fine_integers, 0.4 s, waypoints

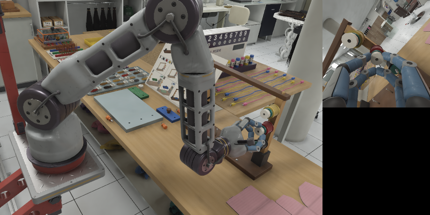R 800 -324 178, 100 -1 -1, -1 -62 -79, 19, tips 18 -16 146, 18 19 146, -18 5 142, -18 -5 142. Base. Camera 120 -678 648, 54 67 -51, 81 -59 8
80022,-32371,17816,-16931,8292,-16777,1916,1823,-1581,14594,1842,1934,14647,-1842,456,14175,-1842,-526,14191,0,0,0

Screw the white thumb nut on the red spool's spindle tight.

80062,-32212,17943,-16799,8413,-16593,375,1832,1071,13204,1642,-2079,12444,-1842,-1983,12665,-1842,1972,12594,-1,5,2
